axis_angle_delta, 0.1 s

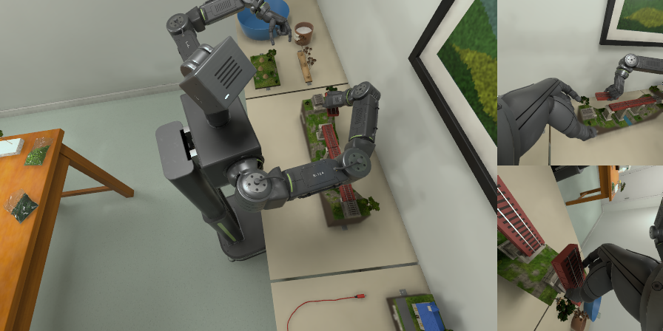R 529 122 257, 32 52 -79, -92 36 -14, 25, tips 12 12 105, 12 63 105, 5 38 53, -9 35 47, -18 35 43. L 401 373 433, -12 -70 -71, -98 17 0, 37, tips 12 -6 105, 12 -73 106, 6 -36 62, -9 -33 55, -18 -33 50. Base. Camera 44 -435 1115, 6 44 -90, 94 -33 -10

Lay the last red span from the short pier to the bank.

right position: -1.0 2.2 -4.6; rotation: 0.27 -0.11 0.96 6.5; gripper: 1.0; thumb: 0.1 1.9 -0.4; index: 0.3 -1.9 -0.5; middle: 0.0 0.0 0.0; ring: 0.0 0.0 0.0; little: 0.1 0.0 0.0
left position: 0.0 0.0 0.0; rotation: 0.26 -0.97 -0.01 0.1; gripper: 3.7; thumb: 0.0 0.0 0.0; index: 0.0 0.0 0.0; middle: 0.0 0.0 0.0; ring: 0.0 0.0 0.0; little: 0.0 0.0 0.0
base: 0.0 0.0 0.0
